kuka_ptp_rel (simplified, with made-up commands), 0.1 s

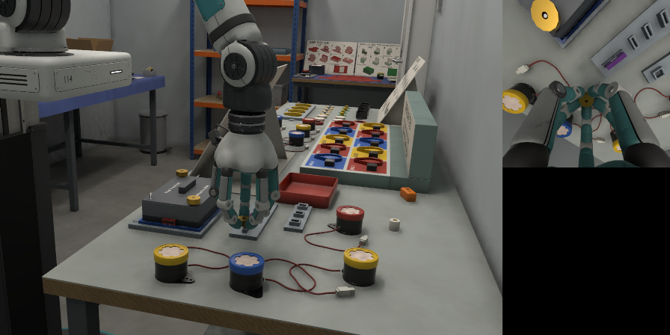R joints 17 43 104 0 32 -13, 560 -155 859, 0 0 -100, 100 -9 0, 19, tips 0 -18 145, 17 -6 146, 11 14 145, -10 14 146, -17 -5 145. Torso joints 734. Base. Camera 761 -900 1168, -24 93 -28, 97 26 4

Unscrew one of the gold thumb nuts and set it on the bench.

PTP_REL {A1 0.05, A2 1.20, A3 -0.24, A4 0.23, A5 -1.15, A6 0.48}
GRIP(4.5)
